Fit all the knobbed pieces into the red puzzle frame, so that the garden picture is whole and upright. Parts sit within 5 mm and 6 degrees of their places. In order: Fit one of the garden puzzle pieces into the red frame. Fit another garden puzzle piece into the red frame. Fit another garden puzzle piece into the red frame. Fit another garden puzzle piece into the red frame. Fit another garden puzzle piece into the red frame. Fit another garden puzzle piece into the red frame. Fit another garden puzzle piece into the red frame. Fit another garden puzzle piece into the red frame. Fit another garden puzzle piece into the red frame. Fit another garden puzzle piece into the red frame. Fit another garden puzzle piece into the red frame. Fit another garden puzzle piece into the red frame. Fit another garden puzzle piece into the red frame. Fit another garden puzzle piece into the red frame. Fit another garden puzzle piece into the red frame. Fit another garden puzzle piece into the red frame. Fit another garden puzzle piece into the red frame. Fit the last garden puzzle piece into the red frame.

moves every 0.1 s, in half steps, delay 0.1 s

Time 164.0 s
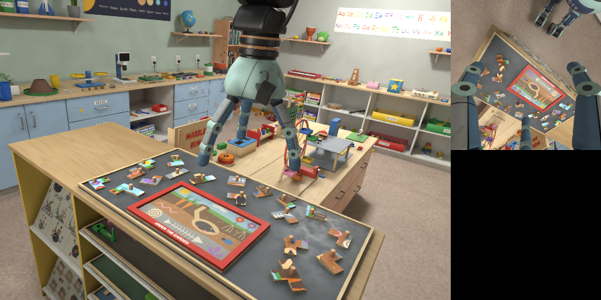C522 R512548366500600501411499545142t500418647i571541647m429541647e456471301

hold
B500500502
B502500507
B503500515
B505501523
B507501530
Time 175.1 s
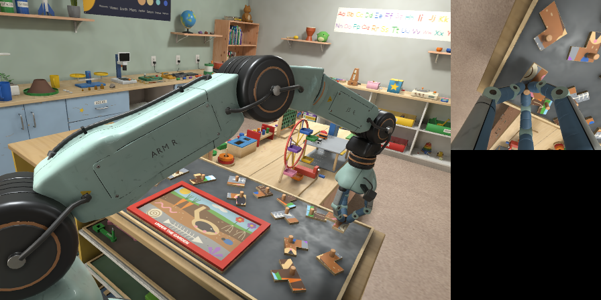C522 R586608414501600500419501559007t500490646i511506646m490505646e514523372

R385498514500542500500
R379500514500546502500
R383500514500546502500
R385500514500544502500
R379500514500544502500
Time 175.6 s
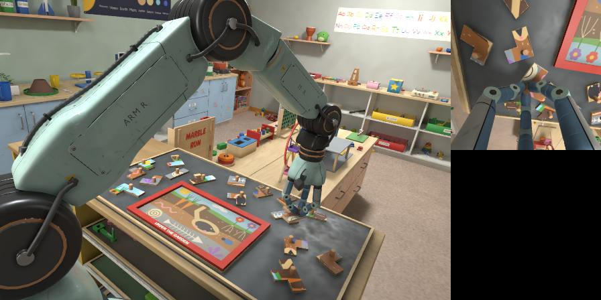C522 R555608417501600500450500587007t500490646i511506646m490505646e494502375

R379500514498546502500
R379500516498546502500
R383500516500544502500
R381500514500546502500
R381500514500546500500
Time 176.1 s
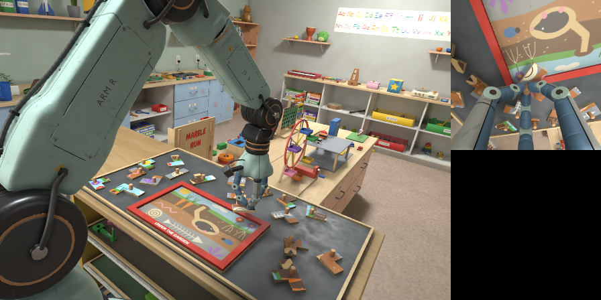C522 R522608420501600500490500600006t500490646i511506646m490505646e474490375

R379500516500546500500
R381500516500546502500
R381500514500546502500
R383500514502544502500
R389500514502542502500
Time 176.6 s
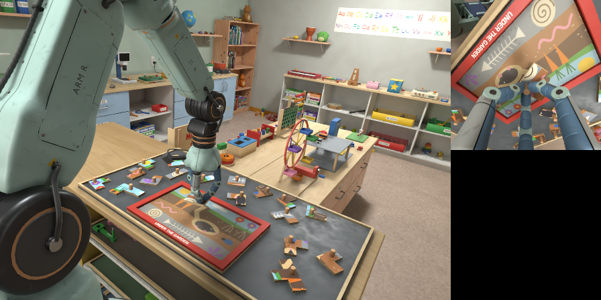C522 R489608424501600499533500594006t500490646i511506646m490505646e456484374

R399502512500540502500
R430510509500528502500
R458520506500516502500
R482534505500508502500
R496540502
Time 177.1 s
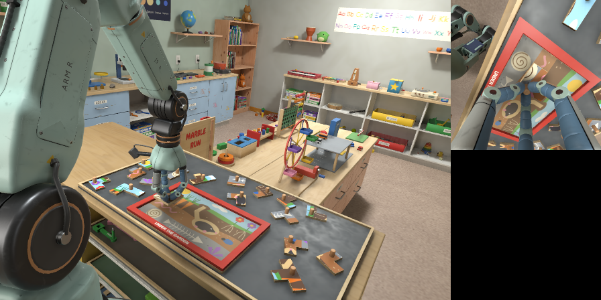C522 R469611426501600499557500582006t500490646i511506646m490505646e445483373

R500528500
hold
hold
hold
hold
hold
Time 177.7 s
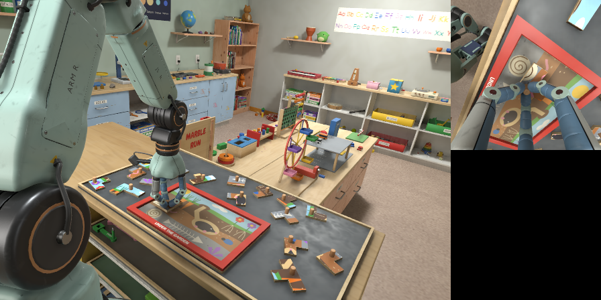C522 R469616426500600499557500582006t500490646i511506646m490505646e446485377

hold
R500500498
R502500494500498500500
R502500490
R502500488500500502500
R500500490
hold
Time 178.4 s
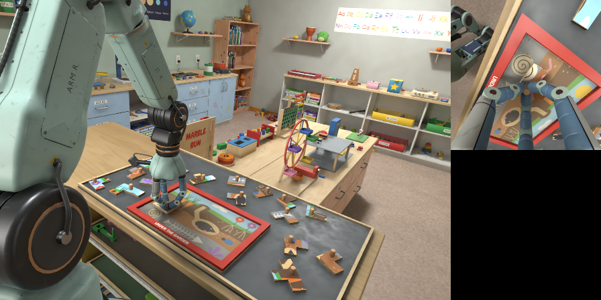C522 R470616424500600500557501582006t500490646i511506646m490505646e447485376

R500502498498498500500
R502508500
R502512500500500500500
R500512500
R500510500
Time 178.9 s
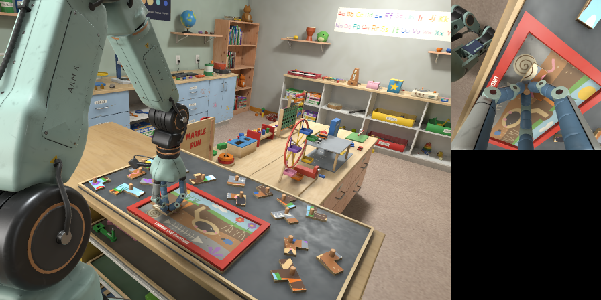C522 R470617423499600499556501583006t500490646i511506646m490505646e447485377

R500506500
hold
R500502500
hold
Rt500509495i488492493m513493492
Rt500504498i495497497m505497497
R500500500t500499500i501500500m499500500
Rt500497500i502502500m498501500
Rt500495500i504502500m496502500
Rt500486500i511507500m489507500
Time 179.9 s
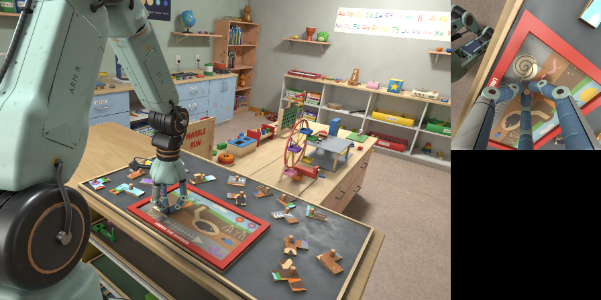C522 R470619423499600499556501583010t500488646i512507646m489506646e447486378

R500498500m489507500
R500482500i507504501m492505501
R500464500
R490462508
R477470521
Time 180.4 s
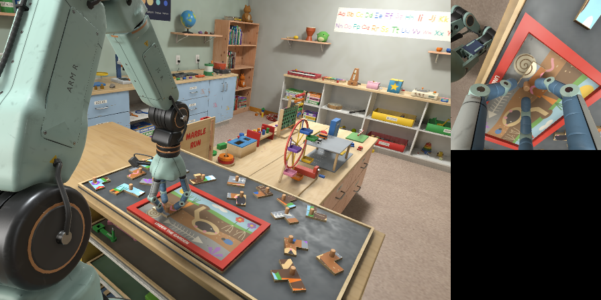C522 R470615423499600499556501583035t500474646i522513646m478513647e446484375

R452484542500502500500
R430492561502504500500
R417496575502504500500
R413500577502504500500
R415500575502504500500
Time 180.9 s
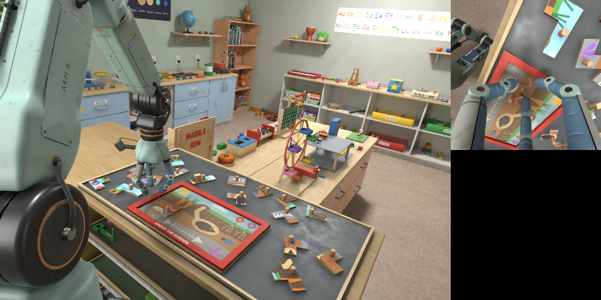C522 R455610436500600500558500581036t500474646i522513647m478513647e440486377

R423500569
R442504552502502500500
R465512533
R483520515
R496526504
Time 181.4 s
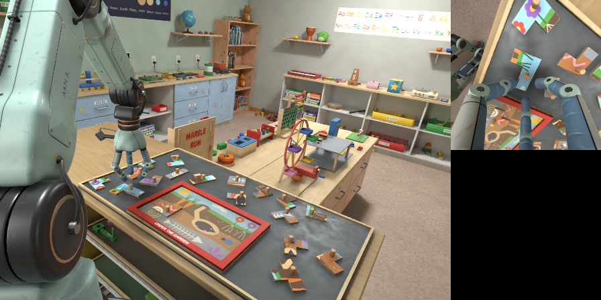C522 R437611452501600500560499580036t500474646i522513647m478513647e433492385

R500520500
R500508500
hold
hold
hold
R500514498500500502500t500508501i492495500m509495500
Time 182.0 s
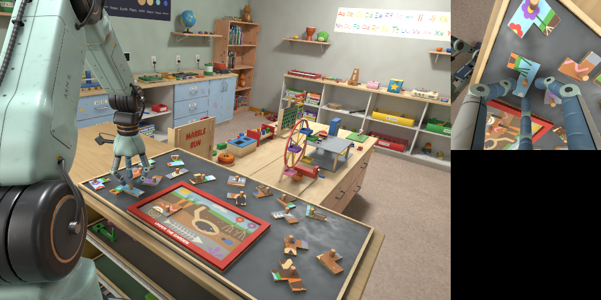C522 R436615452500600501560499580036t500474646i522513647m478513647e433494388

R498526496t500511501i490494500m511494500
R498526498t500511500i489494500m511493500
R500518500t500503499i497498499m504498498
R500510500t500507497i492495496m509495496
Rt500502499i497498498m503498498
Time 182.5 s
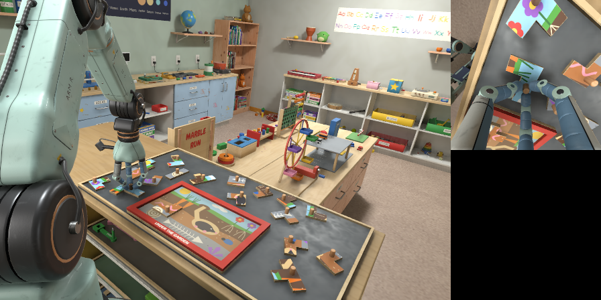C522 R436620452499600501560500580013t500485647i513507647m488507647e433496390

Rt500507497i492495496m508495496
Rt500510496i487493493m513492493
Rt500512494i485492491m515491491
R500496500
R500484500i486492492
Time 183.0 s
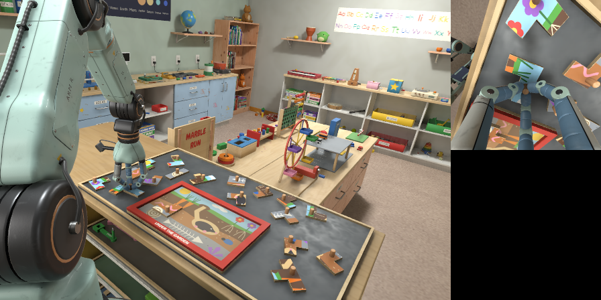C522 R436621452499600501560500580007t500488646i510505645m491505645e433497390

R500470500
R500456500
R504450500
R518458497498502500500
R536472493498504500500
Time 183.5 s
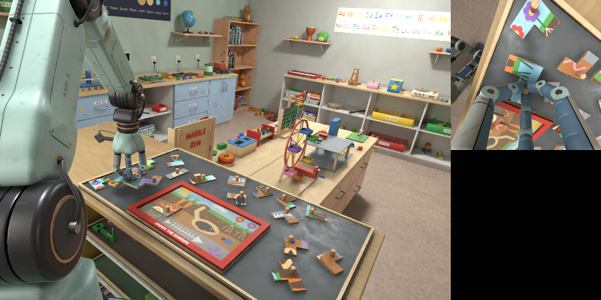C522 R436612452499600501560499580007t500488645i510505645m491505645e433492385

R568486489500506500500
R597496482500506500500
R615500478500508500500
R621500476500508500500
R621500476498508500500
